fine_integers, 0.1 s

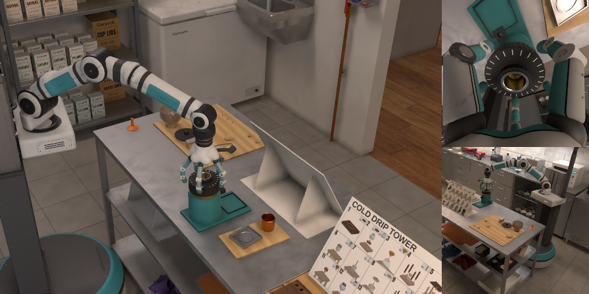R 548 -484 960, 0 0 -100, -94 -34 0, 120, tips 0 -68 147, 65 -21 147, 40 55 147, -40 55 147, -65 -21 147. Base. Camera -20 -2019 2146, 32 78 -54, 93 -37 1
54814,-48374,95980,-25657,18082,45,11983,0,-6824,14676,6455,-2126,14670,4025,5465,14681,-3978,5468,14685,-6519,-2096,14678,0,0,0

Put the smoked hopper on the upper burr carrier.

54888,-48175,98383,-25659,18078,53,12031,0,-6843,14671,6464,-2160,14659,4059,5489,14675,-3983,5497,14678,-6557,-2154,14672,3,5,-1
